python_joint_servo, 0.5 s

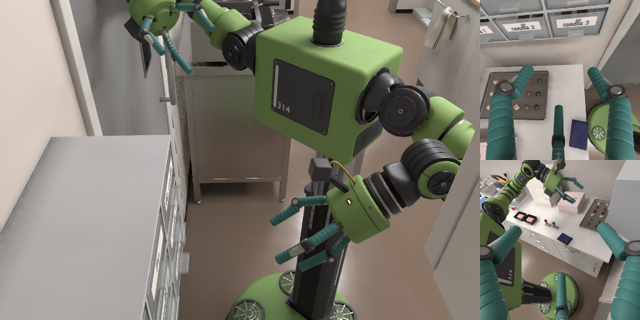R joints -2 111 33 124 -7 50 -70, 336 -109 245, 13 92 -38, 96 -1 28, 102. L joints 24 77 0 134 -90 62 30, 451 220 78, 63 -52 -58, -44 -85 28, 80. Torso joints 892. Camera 795 444 574, -57 -53 -63, -68 73 0
right.servo_j([-0.031, 1.946, 0.576, 2.158, -0.116, 0.880, -1.214])
right.gripper.move(0.102)
left.servo_j([0.415, 1.348, 0.000, 2.343, -1.570, 1.080, 0.519])
left.gripper.move(0.080)
torso.move(0.892)

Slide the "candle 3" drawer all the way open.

right.servo_j([-0.032, 1.944, 0.575, 2.155, -0.115, 0.884, -1.215])
left.servo_j([0.885, 0.938, -0.505, 2.227, -1.840, 1.328, 0.741])
left.gripper.move(0.072)
